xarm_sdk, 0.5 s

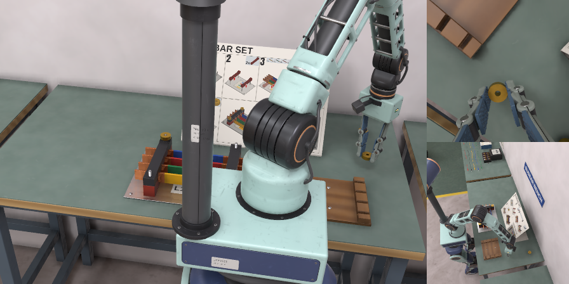R 452 -249 68, 1 0 -100, 56 83 0, 27. Base. Camera -785 10 860, 83 12 -55, 16 -99 3
arm.set_servo_cartesian([452.2, -248.9, 67.5, 179.8, 0.6, 146.1])
arm.set_gripper_position(167)
base.move(0.0, 0.0, 0.0)

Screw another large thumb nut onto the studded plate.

arm.set_servo_cartesian([443.4, -176.6, 110.5, 179.9, 0.5, 205.2])
arm.set_gripper_position(101)
base.move(0.0, 0.1, 0.0)
